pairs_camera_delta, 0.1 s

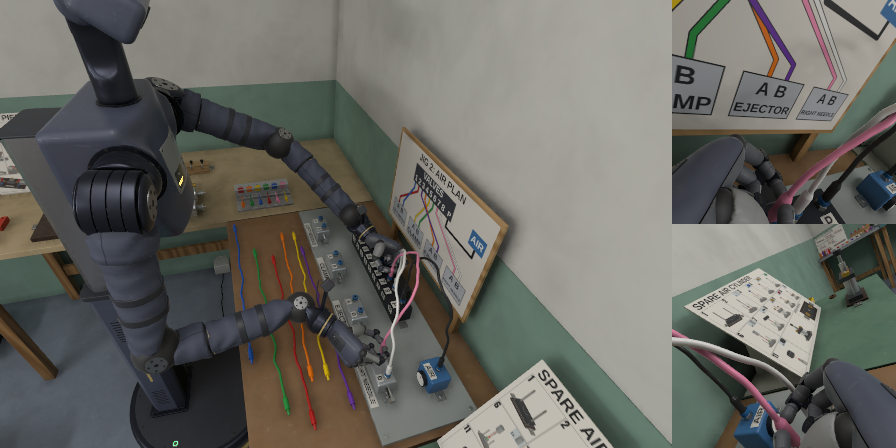R 118 285 824, 90 20 39, 21 59 -78, 1, tips 18 34 106, 19 56 108, 6 45 63, -10 43 56, -22 42 51. L 162 145 1015, 6 93 -37, -100 3 -9, 0, tips 19 -36 106, 19 -56 108, 7 -45 63, -10 -43 56, -22 -42 51. Base. Camera 843, 4 -78 -63

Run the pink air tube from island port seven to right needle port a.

R: position x=+0 y=+8 z=+5 rotation rx=-0.9 ry=+1.1 rz=-1.4 grip=-1 thumb thumb_x=+1 thumb_y=+9 thumb_z=-5 index index_x=+2 index_y=-9 index_z=-5 middle middle_x=+0 middle_y=+0 middle_z=+1 ring ring_x=+0 ring_y=+0 ring_z=+1 little little_x=+0 little_y=+0 little_z=+0 | L: position x=-2 y=+2 z=+6 rotation rx=+0.3 ry=-0.4 rz=+0.2 thumb thumb_x=+3 thumb_y=-18 thumb_z=-10 index index_x=+5 index_y=+19 index_z=-14 middle middle_x=+0 middle_y=+0 middle_z=+0 ring ring_x=+0 ring_y=+0 ring_z=+0 little little_x=+1 little_y=+0 little_z=+1 | base forward=+0 left=+0 turn_left=+0.0
